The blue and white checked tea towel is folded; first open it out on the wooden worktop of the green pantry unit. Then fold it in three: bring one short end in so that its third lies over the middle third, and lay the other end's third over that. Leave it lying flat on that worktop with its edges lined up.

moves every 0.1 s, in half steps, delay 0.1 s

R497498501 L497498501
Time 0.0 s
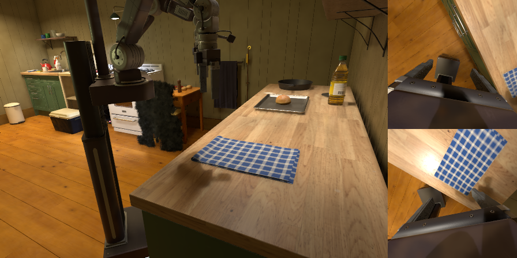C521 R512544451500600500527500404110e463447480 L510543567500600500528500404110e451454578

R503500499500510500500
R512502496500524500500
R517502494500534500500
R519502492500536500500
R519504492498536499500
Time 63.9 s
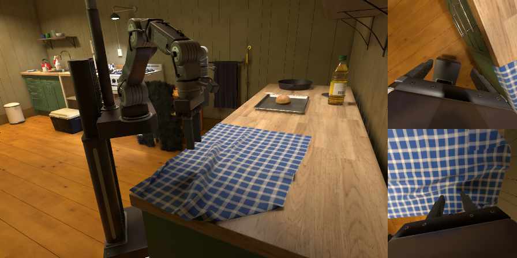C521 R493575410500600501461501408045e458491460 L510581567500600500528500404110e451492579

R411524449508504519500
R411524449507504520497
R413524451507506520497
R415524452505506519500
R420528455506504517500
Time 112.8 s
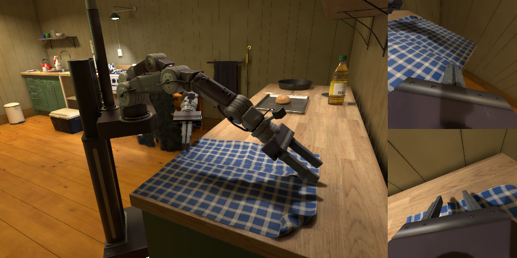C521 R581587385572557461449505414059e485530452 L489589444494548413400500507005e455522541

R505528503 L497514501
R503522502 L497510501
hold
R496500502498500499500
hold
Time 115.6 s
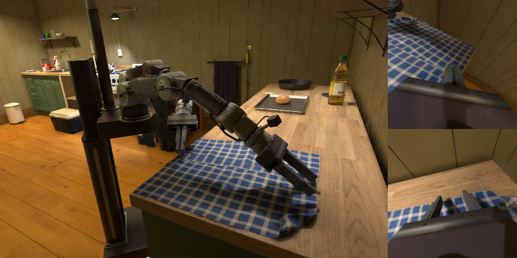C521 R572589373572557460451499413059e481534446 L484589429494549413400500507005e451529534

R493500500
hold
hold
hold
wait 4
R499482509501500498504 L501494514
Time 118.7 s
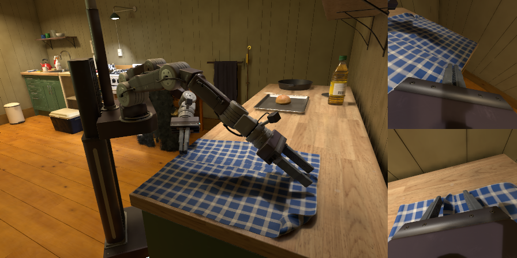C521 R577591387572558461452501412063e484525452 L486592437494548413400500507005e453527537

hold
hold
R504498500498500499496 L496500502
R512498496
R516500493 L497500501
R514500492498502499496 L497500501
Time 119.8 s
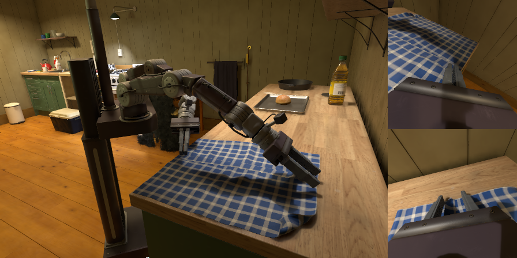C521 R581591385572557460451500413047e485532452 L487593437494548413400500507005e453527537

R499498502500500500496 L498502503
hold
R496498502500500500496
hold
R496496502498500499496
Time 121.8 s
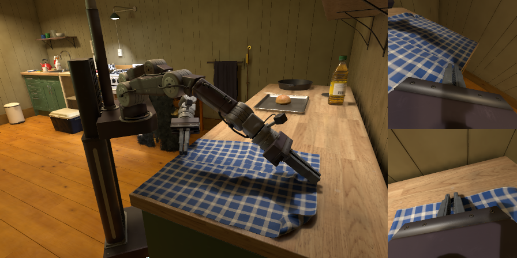C521 R581591385572557460451499413007e486532452 L487593437494548412400500507005e453527537

R496496502500500500497
hold
hold
hold
R499498502500500500497
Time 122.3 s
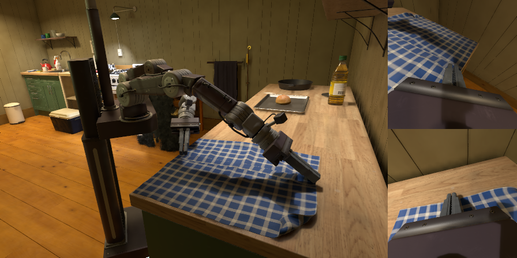C521 R581591385572557460451499413002e486532452 L487593437494548412400500507005e453527537

R499494502
R501472503501500498500
R501450503499500497506
R501438505499500497500 L496502502
R503436507499500495500
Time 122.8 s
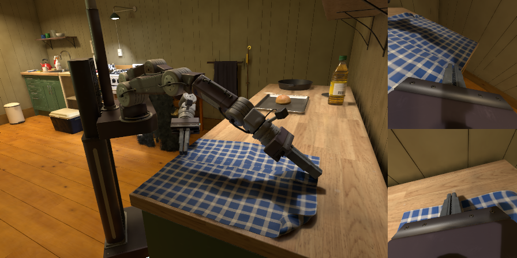C521 R581584385572556460452500413002e485528452 L487593437494548412400500507005e453527537

R505436508
R505440508498500496500
R504444509496500495500
R504450509497500493500
R504454509499500495500
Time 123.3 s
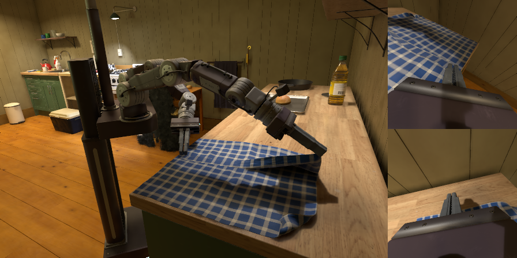C521 R583569387574552459451500413002e484520455 L487593437494548412400500507005e453527537

R502462508498500496500
R500476507
hold
hold
hold
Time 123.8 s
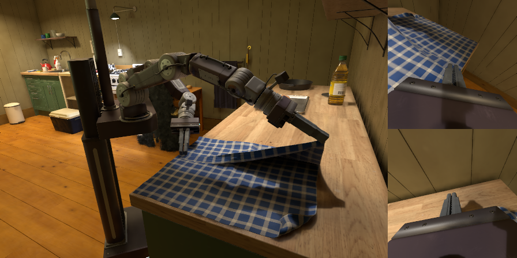C521 R584563388576550458451500413002e483518456 L487593437494548412400500507005e453527537

R497498501
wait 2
R500488504499500497500
R503480507
R506476510499500497500
R507478509499500497500
R503486507
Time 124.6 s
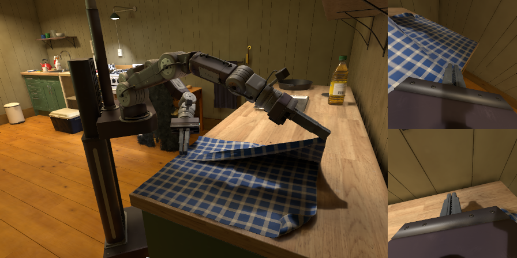C521 R585559389576549458451500413002e483517457 L487593437494548412400500507005e453527537

hold
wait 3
R497498501
hold
R498498499
hold
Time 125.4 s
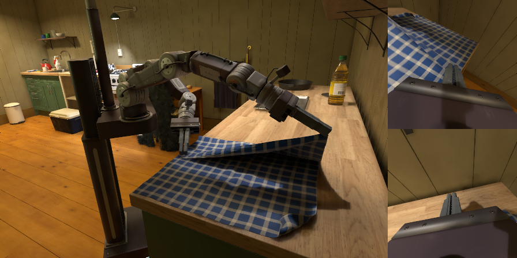C521 R586558389577549458451500413002e484517457 L487593437494548412400500507005e453527537

hold
R496496502498500499500
L498496503500500500500
L497480505
L499464509
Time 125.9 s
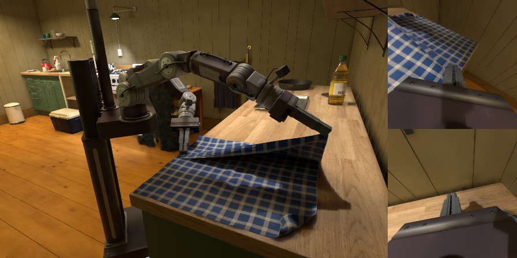C521 R586558389577548457452500413002e483517457 L487592437494548412400500507005e453526537

L499456521
L499460530
L498474522
hold
hold
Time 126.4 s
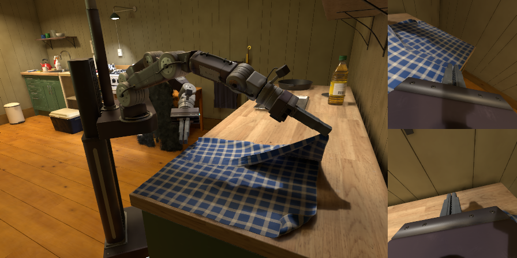C521 R586558389577548457452500413002e483517457 L487584441494548412400500507005e452518540

L497498501
hold
hold
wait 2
R496500502 L507500484505492499539
R493502503 L518502466510484499500
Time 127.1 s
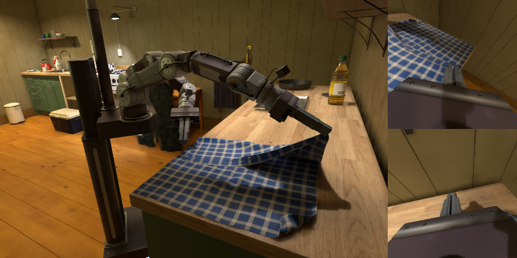C521 R586558389577548457452500413002e483517457 L487584441495549413400500506005e452519539

R492504502 L522502459512480500500
R492502502 L524504460511480502500
R492502505 L523508465507480500500
R492502505 L520512470503482499500
R492504505502500501500 L514516476501488498500
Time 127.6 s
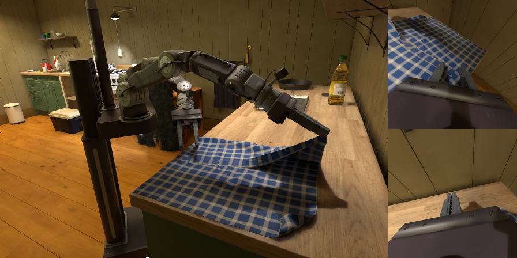C521 R585560389577548457451500413002e483515458 L494586430509556418401500489044e449528533

R492502502 L509518485500492500500
R492502502 L505518491
R493504503 L500516496
R492504505 L497516501
R492502505 L498514503
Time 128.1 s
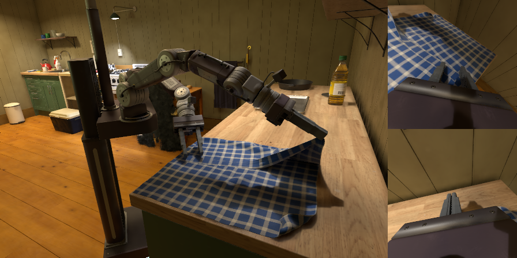C521 R584562390576549458451500413002e482514458 L496591427512557418401499485044e450535531

L498508503
R496498502
hold
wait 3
L495498504
hold
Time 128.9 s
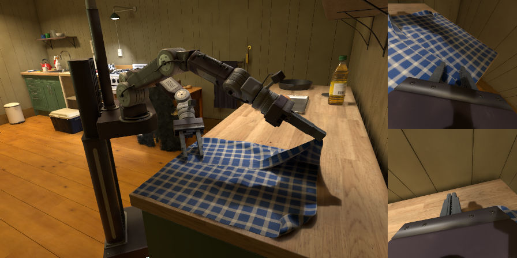C521 R583562390576549458451500413002e482514458 L496593427513556418401500485044e450536531

L495498504
hold
hold
hold
L497500505
L497502505
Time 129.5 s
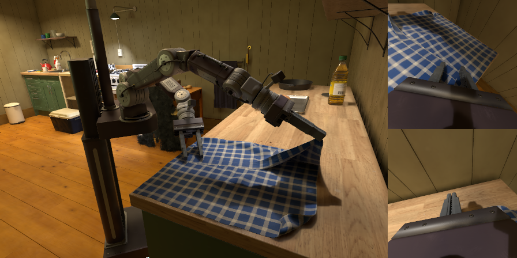C521 R583562390576549458451501413002e482514458 L496593427513556418401500485044e450536531

L498504503
L496504502
L495504504
R498498503 L495506504501500498496
hold
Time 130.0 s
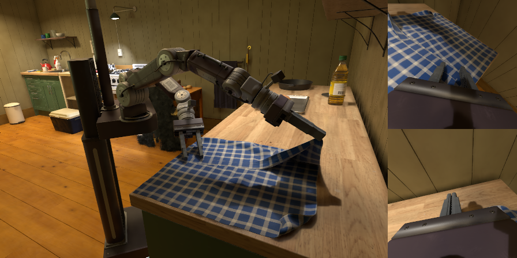C521 R583562390576549458451500413002e482514458 L496593427513556418401500484044e450536531

L495504504502500501496
hold
L498504503500500500496
hold
L495504504502500501496
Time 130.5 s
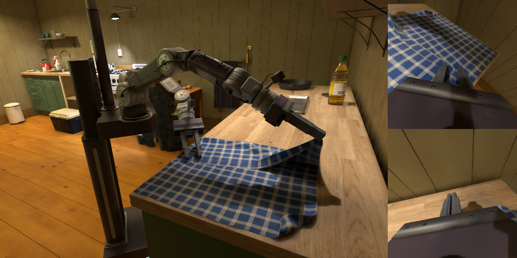C521 R583562390576549458451501413002e482514458 L496593427513556418401500484032e450536531

hold
L495506504500500500496
hold
L495504504502500501496
R497498501
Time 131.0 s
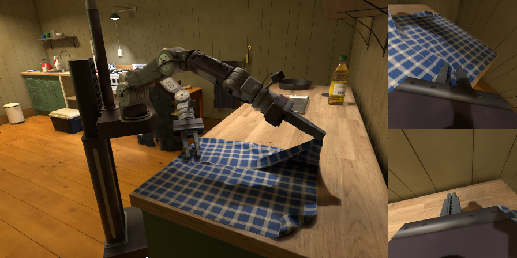C521 R583562390576549458451500413002e482514458 L496593427513556418401500484021e450536531

L496504502502500501496
hold
L497506505501500498496
hold
L497504505500500500496
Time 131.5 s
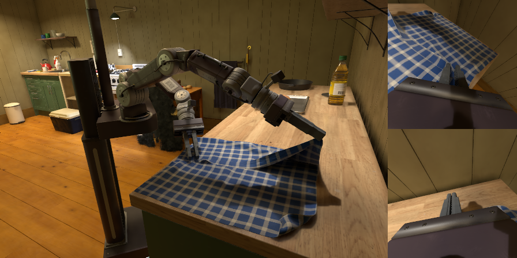C521 R583562390576549458451501413002e482514458 L496593427513556418401500484014e450536531

hold
L498506503502500501497
hold
L495504504503500499497
hold
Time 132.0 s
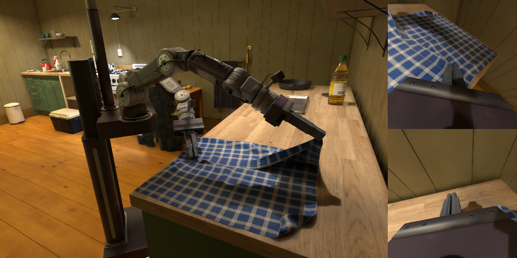C521 R583562390576549458451500413002e482514458 L496593427513556418401500484000e450536531

hold
hold
hold
L497506505
hold
L495504504
hold
L495506504
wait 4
